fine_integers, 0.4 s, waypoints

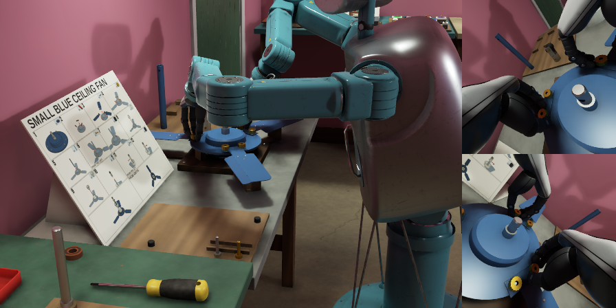R 502 -87 77, 0 -1 -100, 99 -11 0, 18, tips 14 30 124, 24 63 125, 5 63 125. L 607 14 76, 0 0 -100, -66 75 0, 18, tips 17 -30 124, 24 -64 125, 6 -62 125. Base. Camera 146 1512 616, 22 -91 -36, -97 -23 -2
50202,-8702,7696,23387,20913,-86,1838,1447,2975,12412,2378,6309,12476,531,6317,12482,60690,1365,7595,11013,-29395,-50,1814,1658,-3016,12397,2368,-6410,12527,573,-6249,12459,0,0,0

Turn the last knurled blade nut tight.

50190,-8739,7609,13812,28197,-93,1943,1447,2883,12409,2378,6340,12476,606,6378,12483,60841,1261,7656,21347,-23013,-42,1874,1658,-2916,12397,2367,-6418,12525,557,-6276,12459,6,3,2
